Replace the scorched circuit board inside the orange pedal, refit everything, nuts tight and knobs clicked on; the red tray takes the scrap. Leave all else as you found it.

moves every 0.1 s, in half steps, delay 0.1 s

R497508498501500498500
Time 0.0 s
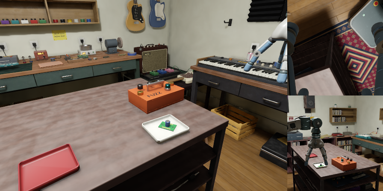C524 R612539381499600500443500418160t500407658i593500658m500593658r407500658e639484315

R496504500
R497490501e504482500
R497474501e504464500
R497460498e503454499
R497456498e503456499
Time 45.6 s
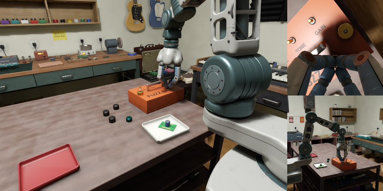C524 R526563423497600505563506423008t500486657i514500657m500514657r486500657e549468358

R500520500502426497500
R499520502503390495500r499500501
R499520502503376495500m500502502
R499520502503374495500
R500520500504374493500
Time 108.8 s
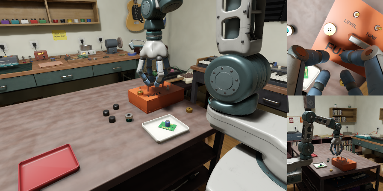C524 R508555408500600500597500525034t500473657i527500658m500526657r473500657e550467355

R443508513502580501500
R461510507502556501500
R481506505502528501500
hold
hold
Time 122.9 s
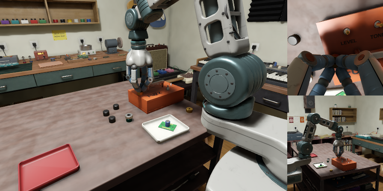C524 R495563412500600500589500455010t500486658i514500657m500514657r486500657e537471360

R502512501500450500500
R502512501500396500500
R502512501500376500500i500500501
R502512501500372500500
R502512501500372500500
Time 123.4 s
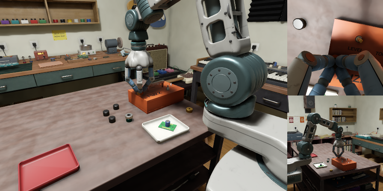C524 R495564412500600500599500514009t500486658i514500657m500514657r486500657e538471361

R500512500498374499500m500500501
R500512500498374499500
R500512500498372499500t500500499e517502519
R500512500500372500500
R500512500500372500500
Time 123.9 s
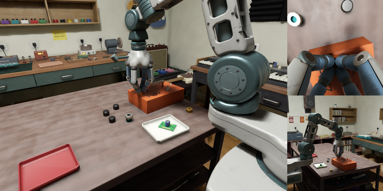C524 R496563412500600500530500595009t500486657i514500657m500513657r486500657e542471364

R500512500498374499500m500501501
R500512500498374499500t500500501m500502501r500500501
R500512500498372499500
R500512500500372500500
R500512500500372500500
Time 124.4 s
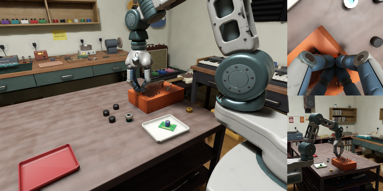C524 R495563412499600500427499569008t500486657i514500657m500513657r486500658e545471367

R500512500500374500500i501500501
R500512500499374497500
R500512500499372497500m500503501
R501512498500372500500
R501512498500372500500i502500500
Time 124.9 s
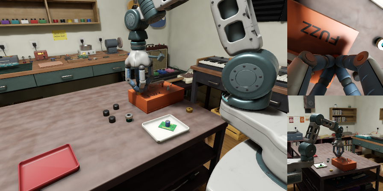C524 R495563412500600500403500475008t500486658i514500658m500513657r486500658e547472370

R500512500500374500500
R500512500498374499500
R501512498498372499500t500499500r500500499
R501512498500372500500
R501512498500372500500
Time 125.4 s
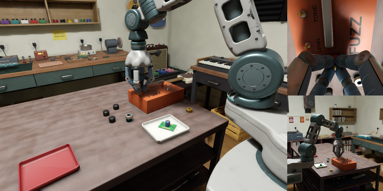C524 R495563412500600500491500400009t500486657i515500657m500514657r486500657e549473371

R502510501500400500500i501500501
R502510501500448500500r500500501
hold
hold
hold
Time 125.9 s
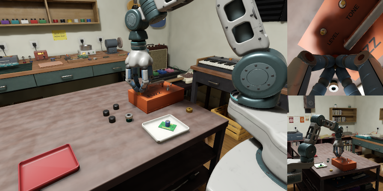C524 R495563412499600500545500411009t500486657i515500657m500514657r486500657e550474372

R503502499500526500500i500500501r499500500
R503494499498556499500t500499501
R500494500498588499500t500500501
R498498499501610498500t500501500m500499500
R498502499501620498500i499500499
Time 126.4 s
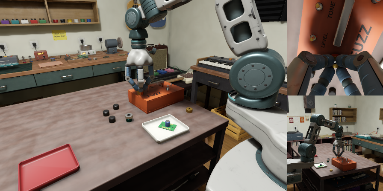C524 R496562412500600500500500400011t500485658i515500658m500516658r486500657e550473372

R500502500500622500500
R502502501500624500500m500499499e499498497
R500502500500624500500
R500502500500624500500
R500502500500624500500
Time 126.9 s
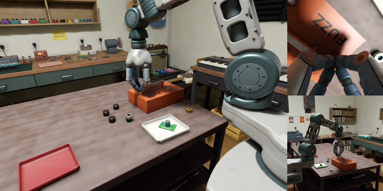C524 R496562412500600500410500456009t500486658i514500657m500514657r486500657e549473370

R500502500500624500500
R500502500500624500500
R500502500500624500500
R500504500498624499500
R500502500500624500500
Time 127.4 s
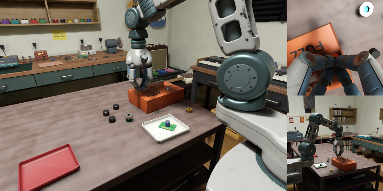C524 R495562412500600500421500562009t500486658i514500657m500514657r486500657e546471368

R500502500500622500500
R501502498500622500500
R500502500500624500500
R500502500500624500500
R500502500500624500500
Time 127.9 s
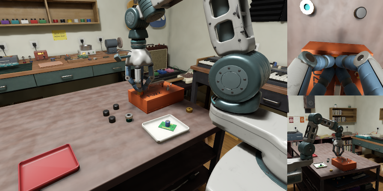C524 R495562412500600500521500598009t500486658i514500657m500514657r486500657e543471365

R500502500500624500500
R500502500500624500500e491500492
R500502500500624500500
R502502501500624500500
R500502500500622500500
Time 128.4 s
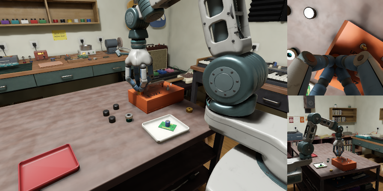C524 R496562412500600500597500524009t500486658i514500657m500514657r486500657e540470362

R498504499501618498500
R500512500501598498500
R500520500500562500500
R502516501500488500500
R501514498498418499500i502500501r501500500
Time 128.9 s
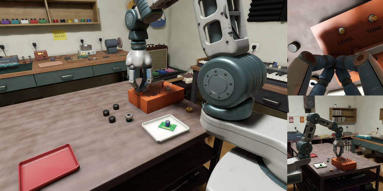C524 R495563412500600501585501447009t500486658i512500656m500514657r485500658e537471360

R499514497498382499500i503500502
R499514497498372499500
R501514498498372499500i504500503r501500500
R501514498498372499500
R501514498498372499500i505500503r501500500
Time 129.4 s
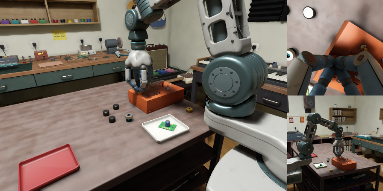C524 R495563412500600501589500546009t500486658i512500656m500514657r486500658e539471362

R501514498498372499500t500499500e517502522
R501514498498372499500i506500503
R501514498497372498500
R501514498497374498500i506500504
R501514498498374499500i507500504
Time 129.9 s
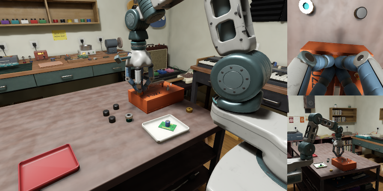C524 R495563412500600501497499600009t500485658i512500656m500514657r486500657e543471365

R501514498498372499500
R501514498499372497500t500501500i508500504
R501514498499372497500
R503514499498374499500i509500504
R502512501498374499500i504500502r499500500
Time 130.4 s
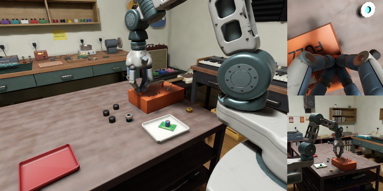C524 R495563412500600500409500541009t500486657i517500659m500514657r487500657e546471368

R500512500500374500500
R500512500500372500500i497500498r498500500
R500512500500372500500t500499500i495500497
R500512500500374500500r498500501
R500510500500374500500i496500498
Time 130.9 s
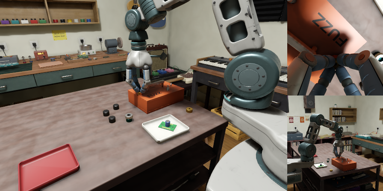C524 R495564412500600500423500436009t500486657i517500659m500514657r486500657e548473370

R500510500500372500500m500500501
R500510500500372500500t500499501i496500499
R500510500500374500500r498500502
R500512500500382500500i497500499
R500512500500422500500
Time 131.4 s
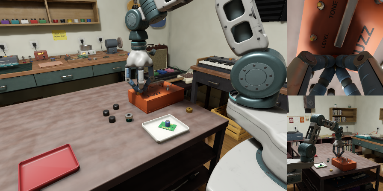C524 R495563412499600500513500401009t500486657i514500658m500514657r486500657e550474372

hold
R501512498499492497500r497500501
hold
hold
R501512498500498500500i500500499
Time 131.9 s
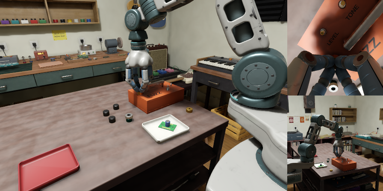C524 R495563412500600500546500411009t500486657i513500657m500514657r486500657e550474372

R500504500500502500500t500486501i513500500m500514501r484500502
R500492500500508500500t500484500i516500500m500516500r481500501
R500484500500526500500t500487500i512500501m500515500r486500500
R501486498500554500500t500498499i504500500m500504499r498500499
R500494500500574500500t500502500m500499500
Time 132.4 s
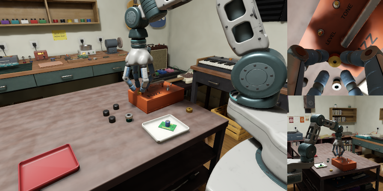C524 R496561412500600500533500406039t500471658i526500657m500529658r470500658e551474372

R500500500500580500500t500503500r504500500
R500508500500564500500m500498500r502500500
R500524500500532500500i500500501
R500532500
R500526500
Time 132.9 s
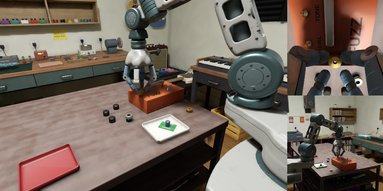C524 R495563412500600500483500401033t500474658i526500657m500526658r473500658e550473371

R500514500500500500500
hold
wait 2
Rt500505500i494500500m500495500r506500500
hold
Rt500505500i494500500m500495500r506500500
